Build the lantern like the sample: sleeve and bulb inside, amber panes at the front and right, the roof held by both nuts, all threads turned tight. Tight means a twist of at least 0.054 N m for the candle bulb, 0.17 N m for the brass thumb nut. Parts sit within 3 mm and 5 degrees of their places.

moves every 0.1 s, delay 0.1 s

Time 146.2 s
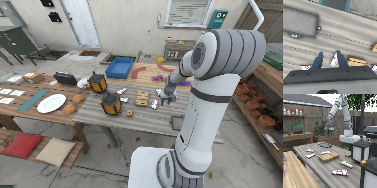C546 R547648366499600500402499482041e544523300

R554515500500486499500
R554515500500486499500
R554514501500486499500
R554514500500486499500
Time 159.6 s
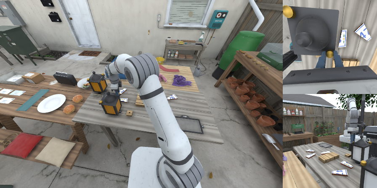C546 R451643387499600501509499600023e501543318

R500501499500552501510
R500501499499535500508
R500500500498512499500
R499500500499481500500
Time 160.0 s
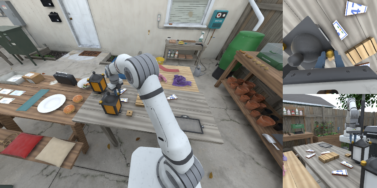C546 R451643386499600501565500576030e501543318

R499500500500457500500
R500499500500445500500
R500499500500443500500
R500500500500443500500
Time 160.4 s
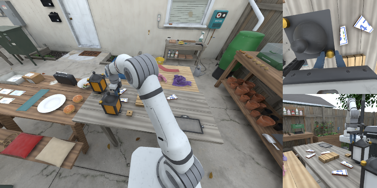C546 R451643387499600500509500600031e501544319

R500500500500443500500
R500500500500442500500
R500500500500442500500
R500500500500443500500
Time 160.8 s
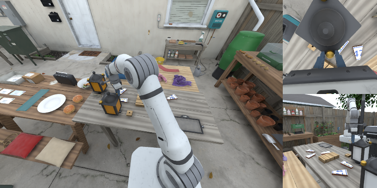C546 R450643387499600500441499580031e501544319

R500499500500443499500
R500500500500443499500
R500500499500443500500
R500500499500443500500
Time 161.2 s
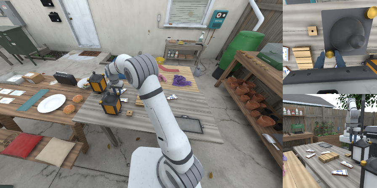C546 R450643387500600500400500500031e501544319

R500499500500442500500
R500500500500442500500
R500500500500443499500
R501500500500443499500
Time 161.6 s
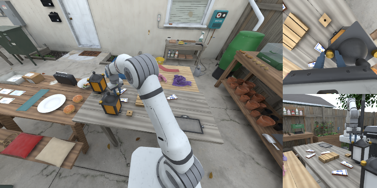C546 R450643387499600500426499433031e501544319

R500500500500443500500
R500500500500443500500
R500499500500443500500
R500499499500442500500
